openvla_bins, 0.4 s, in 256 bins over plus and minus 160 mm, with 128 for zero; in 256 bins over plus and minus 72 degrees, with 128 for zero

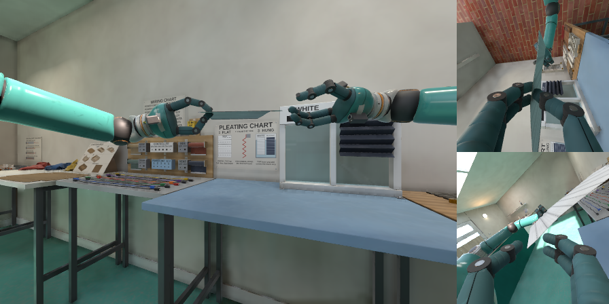R 161 -105 393, -100 -1 2, 1 52 86, 31, tips 0 -25 145, 12 24 147, -12 24 147. L -55 -104 450, 98 -21 -3, 21 96 17, 0, tips 0 6 144, 12 -4 146, -12 -5 146. Base. Head 0 0. Camera 983, 0 -100 0

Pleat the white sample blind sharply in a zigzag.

122 132 124 102 121 136 46 128 132 128 128 124 128 128 124 128 128 128 128 128 128 128 0 128 128 128 128 128 128 128 128 128 128 128 128 128 128
